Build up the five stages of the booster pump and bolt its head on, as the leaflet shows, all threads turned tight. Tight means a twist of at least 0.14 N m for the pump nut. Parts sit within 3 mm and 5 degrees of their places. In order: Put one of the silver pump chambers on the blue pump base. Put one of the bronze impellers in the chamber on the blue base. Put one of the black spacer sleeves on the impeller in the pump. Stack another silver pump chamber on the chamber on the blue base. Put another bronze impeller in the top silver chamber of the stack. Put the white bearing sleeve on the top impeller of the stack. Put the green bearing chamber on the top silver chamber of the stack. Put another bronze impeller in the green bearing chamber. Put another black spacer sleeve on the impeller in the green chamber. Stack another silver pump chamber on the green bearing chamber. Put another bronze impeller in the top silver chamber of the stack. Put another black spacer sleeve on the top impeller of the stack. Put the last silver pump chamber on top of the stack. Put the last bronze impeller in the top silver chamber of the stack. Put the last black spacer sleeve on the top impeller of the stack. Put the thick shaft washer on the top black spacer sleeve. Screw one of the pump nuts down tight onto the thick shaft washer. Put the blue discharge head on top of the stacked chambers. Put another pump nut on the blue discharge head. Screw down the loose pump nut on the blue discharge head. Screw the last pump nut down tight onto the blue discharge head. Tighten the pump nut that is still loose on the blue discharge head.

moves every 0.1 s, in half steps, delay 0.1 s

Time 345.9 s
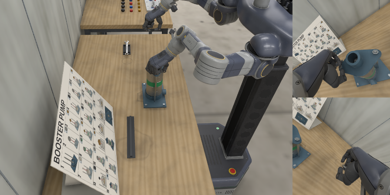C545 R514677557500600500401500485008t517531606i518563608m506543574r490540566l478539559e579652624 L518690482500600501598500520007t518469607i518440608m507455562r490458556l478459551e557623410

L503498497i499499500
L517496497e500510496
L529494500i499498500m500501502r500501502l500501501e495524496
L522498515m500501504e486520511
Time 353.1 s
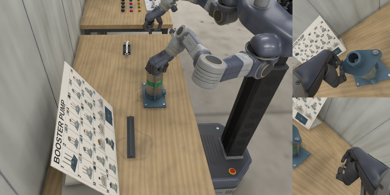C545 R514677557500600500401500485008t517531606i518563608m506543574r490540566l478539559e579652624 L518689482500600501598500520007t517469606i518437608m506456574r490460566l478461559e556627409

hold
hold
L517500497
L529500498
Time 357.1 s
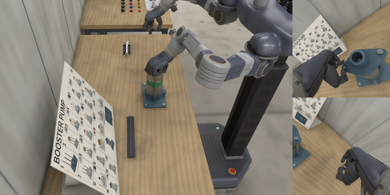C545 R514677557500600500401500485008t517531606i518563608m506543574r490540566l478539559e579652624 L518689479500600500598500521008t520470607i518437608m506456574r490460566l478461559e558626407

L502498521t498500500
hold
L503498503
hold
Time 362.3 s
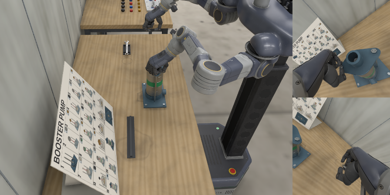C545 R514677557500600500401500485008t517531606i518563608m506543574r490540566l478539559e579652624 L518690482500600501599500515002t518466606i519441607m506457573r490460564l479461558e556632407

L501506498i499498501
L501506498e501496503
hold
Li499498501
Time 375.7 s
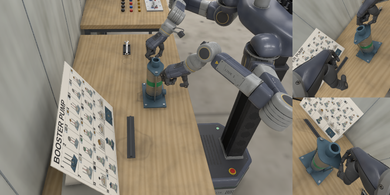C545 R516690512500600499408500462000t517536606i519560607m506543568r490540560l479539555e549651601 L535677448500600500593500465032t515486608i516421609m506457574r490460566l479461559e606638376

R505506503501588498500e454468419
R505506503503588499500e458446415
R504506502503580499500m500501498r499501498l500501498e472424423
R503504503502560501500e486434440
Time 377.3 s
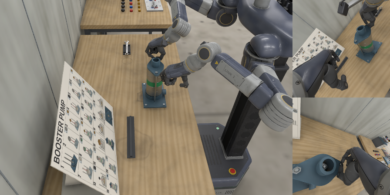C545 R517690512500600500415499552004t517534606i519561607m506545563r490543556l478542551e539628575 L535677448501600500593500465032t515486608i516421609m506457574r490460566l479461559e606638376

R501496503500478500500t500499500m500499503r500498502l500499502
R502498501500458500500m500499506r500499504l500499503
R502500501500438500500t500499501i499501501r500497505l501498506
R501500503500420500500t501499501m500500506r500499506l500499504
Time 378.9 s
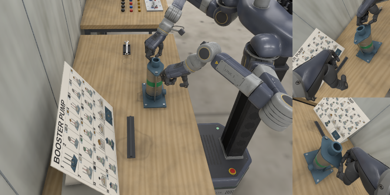C545 R516690512500600500419500442003t518534605i518560607m506544573r490540565l479539559e554638605 L535677448501600500593500465032t515486608i516421609m506457574r490460566l479461559e606638376

R504504502t500501500i500498500m500500497r500500497l501501498
Rt500502500i500497500l500501498
Rt501506498i501494498r500501498
R504504502501502498500t501507497i501493497
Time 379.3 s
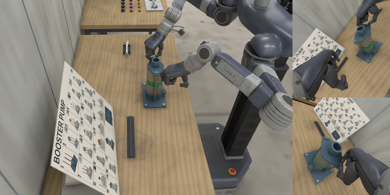C545 R516690512500600500419500442002t518535605i518559606m506544569r490540561l479540555e554639605 L535677448501600500593500465032t515486608i516421609m506457574r490460566l479461559e606638376

R504504502500512500500i501492497
R504504502502524501500t501508497m500500501
R505504503503542499500t501509496e479478473
R505504504501562498500i502491496
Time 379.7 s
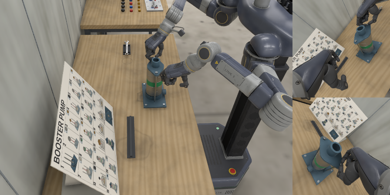C545 R516690512499600500414499449001t517535605i518559607m506544568r490541560l479540554e553638604 L535677448501600500593500465032t515486608i516421609m506457574r490460566l479461559e606638376

R505506504501580498500t503510495i502490495e458472430
R505506504501592498500
R505504503502592501500t504512494i502489494m500500499
R506504501502584501500e461494412
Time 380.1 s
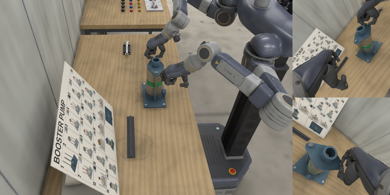C545 R516690513501600499400501503002t515535605i519559607m506544568r490541560l479540554e545632591 L535677448500600500594500465032t515486608i516421609m506457574r490460566l479461559e606638376

R504504500502564501500
R503504499502544501500t505514493i501488494m500500499r500501499e486488454
R503504499500524500500
Rt506515492i500488494l500500499
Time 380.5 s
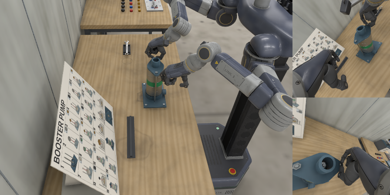C545 R517690513500600500413500549001t514535605i520558606m506544567r490541560l479540554e539630577 L535677448501600500593500464032t515486608i516421609m506457574r490460566l479461559e606638376

Ri500487493m500500499r500500499
Rt507516491l500501499
hold
Rt506517490i500485492m500501499r500500499
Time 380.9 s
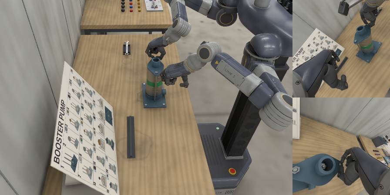C545 R517690513500600500415500553001t516535605i522558607m506544566r490542559l478540553e539630576 L535677448500600500593500464032t515486608i516421609m506457574r490460566l479461559e606638376

hold
Rt506518489i500484491l500500499
hold
Rt507519488m500500499r500501499
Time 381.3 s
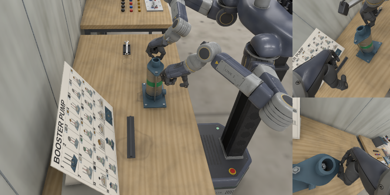C545 R517690513499600500415499552001t515535606i518558607m506545565r490542558l478541553e539630576 L535677448501600500593500465032t515486608i516421609m506457574r490460566l479461559e606638376

Rt507520487
hold
Rt507521486i504483490m500500499
Rt506517490i503487493
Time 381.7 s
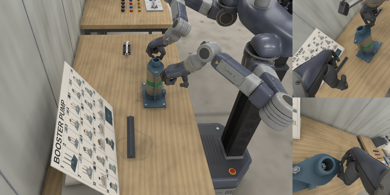C545 R517690513499600500415499552001t516535606i518558607m506545565r490543557l478541552e539630576 L535677448500600500593500465032t515486608i516421609m506457574r490460566l479461559e606638376

R499502497t502506497i501495498
Rt500499500i500501500m500500501
R499500497t500497500i500502500
R499498497t500496501i500504500
R501494498
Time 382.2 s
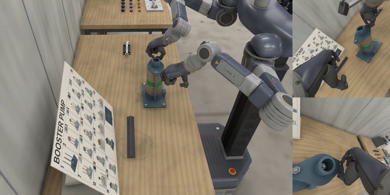C545 R517690513500600500415500552002t515534606i518559607m506545565r490543557l478541552e539630576 L535677448501600500593500465032t515486608i516421609m506457574r490460566l479461559e606638376

R502492501500498500500t500498500
R503494503500492500500t501500499m500499503r500500502l500500502
R503498503500482500500t501500500i499501501m500499505l501498503
R501500503500466500500m500500506r500497504l501498503e512494532
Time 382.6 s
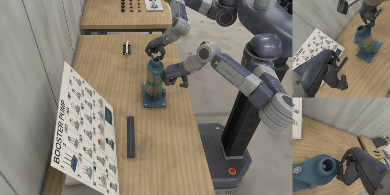C545 R517689512500600500414500551007t515531606i518562607m506545565r490543557l478541552e539629576 L535677448501600500594500465032t515486608i516421609m506457574r490460566l479461559e606638376

R501500503500450500500t501500501m500500506r500498504l501499503
R499498502500434500500m500500502r500499503
R501500503498426499500t501500500m500500502r500500502l500500502e535512576
R501500503498428499500m500500502r500500502l500500502
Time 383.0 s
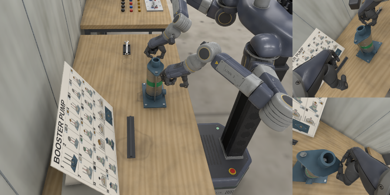C545 R516689512500600501401500515007t517531607i518563608m506544572r490540562l479539556e543629586 L535677448501600501593500465032t515486608i516421609m506457574r490460566l479461559e606638376

R499498502499434502500t501501500r500500503l500500503
R500498500499450502500t501503499i501497499m500500501l500500502e527516546
R502500501500466500500t500502500i500498500
R502500501500482500500t500503499i500497499
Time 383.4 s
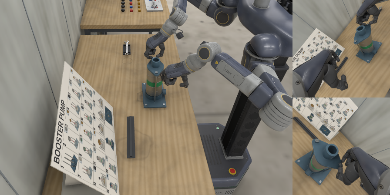C545 R516689512500600500405500468006t518532606i518563608m507544574r490541565l479539559e550633600 L535677448501600500593500465032t515486608i516421609m506457574r490460566l479461559e606638376

R502502501t500506497i501494497m500500497r500500497l501500497
Rt500500499i500499500m499500500r499500500l501500500
R504504502t500498501i500501501m500500501r500500501l500500501
R504506502i500502502m500500502l500500502
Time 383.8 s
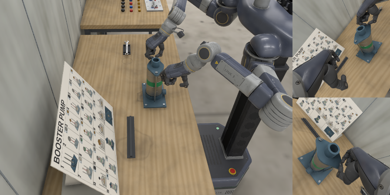C545 R516689512500600500408500461001t518535605i518559607m506544572r490541564l479539558e551634601 L535677448501600500593500465032t515486608i516421609m506457574r490460566l479461559e606638376

R502506501
hold
Ri499502501
Rt500504500i499501501
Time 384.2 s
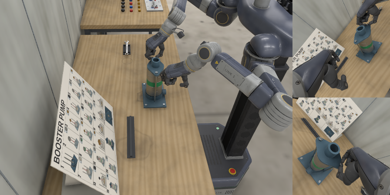C545 R516690512500600500408500461002t518534606i518560607m506544574r490541566l479539560e551634602 L535677448500600500593500465032t515486608i516421609m506457574r490460566l479461559e606638376

Rt500505500
hold
Rt501503498i501496499
Rt501511493i502487493m500500497r500500497l500500498
Rt502519487i504480487
R502504501500502500500t503522486i505480487m500500497l501500497
R504504502500514500500t503522485m500500497r500500497l501501497
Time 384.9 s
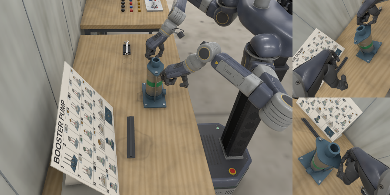C545 R516690512500600500408500461001t518535606i518559607m506544571r491541564l479539558e551634602 L535677448501600500593500465032t515486608i516421609m506457574r490460566l479461559e606638376

R504504502501528498500m500500497
R504504502501534498500i505479486m500500497r499500497l500500498e481484469
R503504503500536500500t504522485m500500497r499500497l500500498
R503504503502536501500
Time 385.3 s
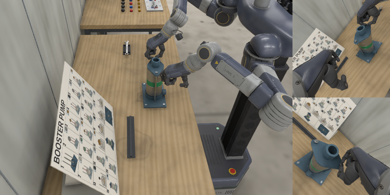C545 R516690512500600499402500480001t516536606i518560607m507544568r490541561l479540555e549633598 L535677448501600500593500465032t515486608i516421609m506457574r490460566l479461559e606638376

R503504503503534499500m500500497r500501497l500501498
R503504503501522498500
hold
R503504503500502500500m500501498r500501498l500501498
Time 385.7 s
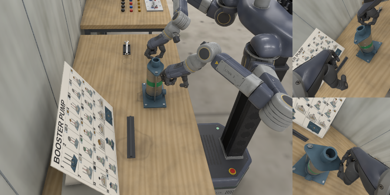C545 R516690512500600500400500498001t516536606i518560607m507544565r490541558l478541553e545631592 L535677448501600500593500465032t515486608i516421609m506457574r490460566l479461559e606638376

hold
R503504503500504500500
R503504503501516498500
R503504503501530498500e486492469
R503504503500536500500
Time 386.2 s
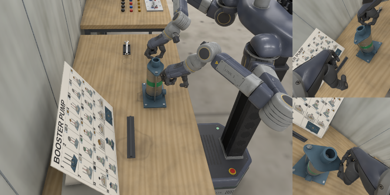C545 R516690512499600499400499501001t516536606i518560607m507545563r490542556l478542551e545631590 L535677448501600500593500465032t515486608i516421609m506457574r490460566l479461559e606638376

R503504503500538500500
R503504503501538498500
R503504503503536499500
R503504503502524501500
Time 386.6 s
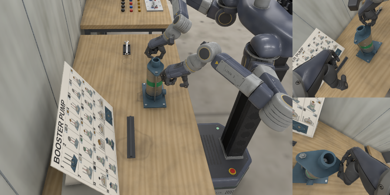C545 R517690512500600499404500529001t516536606i518560607m507545563r490542556l478542551e541630583 L535677448500600500593500465032t515486608i516421609m506457574r490460566l479461559e606638376

R502504505500510500500
R502504505
hold
R502504505500504500500
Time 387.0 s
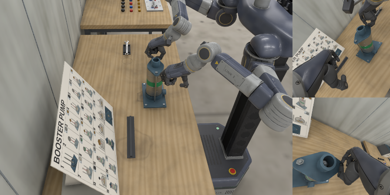C545 R517690512500600500408500538001t516536606i518560607m507545563r490542556l478542551e540630580 L535677448501600500593500465032t515486608i516421609m506457574r490460566l479461559e606638376

R502504505501510498500e498496490
R502504505501518498500
R503504503500522500500
R503504503500520500500t507522485r500501500e496490480
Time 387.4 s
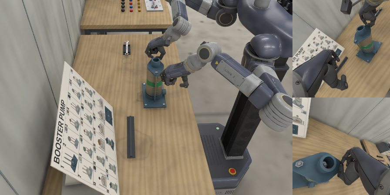C545 R517690512500600500410500544001t516536606i518560607m507545563r490542556l478542551e540630578 L535677448501600500593500465032t515486608i516421609m506457574r490460566l479461559e606638376

R502504505500512500500
hold
hold
hold
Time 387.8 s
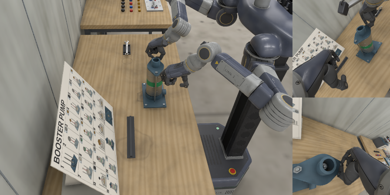C545 R517690512500600500414500551001t516536606i518559607m507545563r490543556l478542551e539628576 L535677448500600500593500464032t515486608i516421609m506457574r490460566l479461559e606638376

Rt503512493i502489494
R501502503t499500500i500499500
R501500503t500498500i500501500
R503498503t500497500i500503500
R503496503500502500500
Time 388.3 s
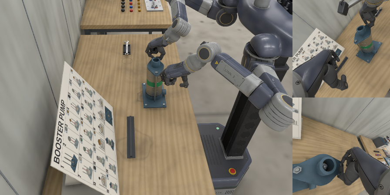C545 R517690512500600500414500552003t516534606i518560607m507545563r490543556l478542551e539628576 L535677448501600500593500465032t515486608i516421609m506457574r490460566l479461559e606638376

R501494503500500500500
R501494503500490500500t501498500m500499503r500499502l500499502
R502496501500476500500m500500506r500499504l500499503
R501498503500454500500m500500506r500497505l501497504e517494543
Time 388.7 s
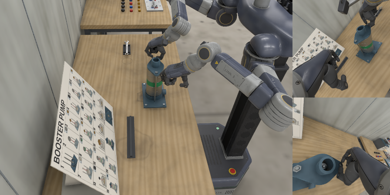C545 R517689512500600500412500547006t517532606i518562607m507544565r490542557l478541552e539628576 L535677448501600500593500465032t515486608i516421609m506457574r490460566l479461559e606638376

R501500503500434500500m500500506r500499506l501499505
R501500503500414500500i499501501m500499505e539510588
R499500502498402499500m500499504r500500504l500500503
R499498502497402501500e552532592
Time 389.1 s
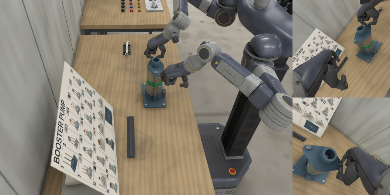C545 R517689512501600501400501493007t517531606i518563608m507543572r490541563l479540557e545628590 L535677448501600500593500465032t515486608i516421609m506457574r490460566l479461559e606638376

R499498502497412501500t500501501m500500502r500500502l500500502
R500498500499434502500t501503499i501497498m500501500
R500498500499456502500t500502500i500498499m500500501
R501500498498476499500t501503498i501496498m500500499l501500500
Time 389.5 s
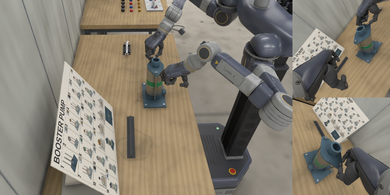C545 R516689512500600500420500440005t517533606i518562607m507544574r490541566l478539559e554635605 L535677448501600500593500465032t515486608i516421609m506457574r490460566l479461559e606638376

R502502501t501506497i501494497m500500497r500500497l501500497
R502504501t501509496i501491496m500500497
R504506502t500498501i500500501m500500501r500500501l500500501
R504506502t500501500i500498500m500500501r499500500l500500501
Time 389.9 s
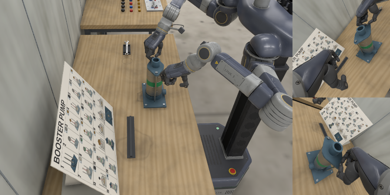C545 R516689512500600499425500434001t518535605i518560606m507543571r490541564l479539557e555638607 L535677448501600500593500465032t515486608i516421609m506457574r490460566l479461559e606638376

R504508502t500502499i500497499m500500497r500500497l500501498
Rt500502499m500500497r500500497l501500497
Rt500501500i500497500m500500497r500500497l501500498
Rt500503500i500496499m500500497r500501497l500500498
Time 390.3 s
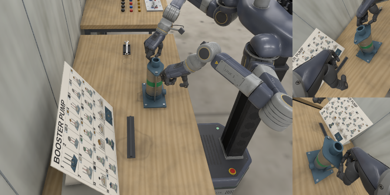C545 R516690512500600499424500435001t518535605i518560606m507543570r490540562l479540556e555638607 L535677448501600500593500465032t515486608i516421609m506457574r490460566l479461559e606638376

Rt501510496i502489495r500501498
Rt503518490i504482489r500501498
Rt503521487i505479486m500501498r500501498l500501498
R504504502502502501500t503522487m500500497
R504504502502514501500t503522486m500500497r499501498l500501498e494488493
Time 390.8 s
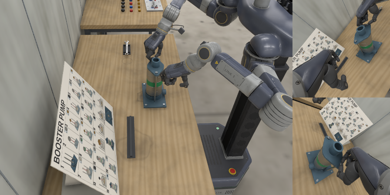C545 R516690512500600499424500435001t518536605i518559607m507544567r490541559l479540554e555638607 L535677448501600500593500465032t515486608i516421609m506457574r490460566l479461559e606638376

R503504503501528498500m500501498r499501498l500501498
R503504503501534498500i505478485
R503504503500536500500e486482478
R502504505500536500500
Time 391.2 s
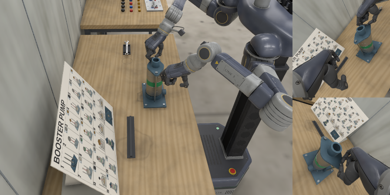C545 R516690512500600500415500448001t516536605i518560607m507545564r490543557l478542551e553635604 L535677448500600500594500465032t515486608i516421609m506457574r490460566l479461559e606638376

R502504505500534500500
R502504505502522501500
hold
R500506504501504498500
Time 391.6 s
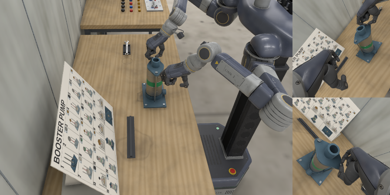C545 R516690512499600500406499467002t515536606i518560608m507545564r490543556l478542551e551632600 L535677448500600500593500465032t515486608i516421609m506457574r490460566l479461559e606638376

hold
hold
R502506505500514500500
R502506505500524500500
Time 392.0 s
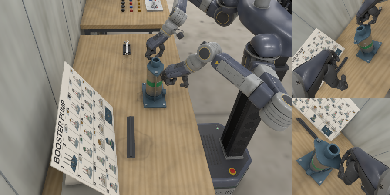C545 R516690512500600500405500467002t515536606i518560608m507545564r490543556l478542551e550632600 L535677448500600500593500465032t515486608i516421609m506457574r490460566l479461559e606638376

R503506503503518499500
hold
hold
R503504503t505517490i503483489m500500499
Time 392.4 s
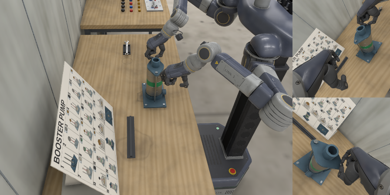C545 R516690512500600500403500478002t515536606i518560608m507545564r490543556l478542551e549631597 L535677448501600500593500465032t515486608i516421609m506457574r490460566l479461559e606638376

R503502503t502506497i501493497m500500499
R503500503t500499500i500501500m500500501
R503494503t499498500i499502500m500500501e502492501
R505472504t499496500i499503500e506482505
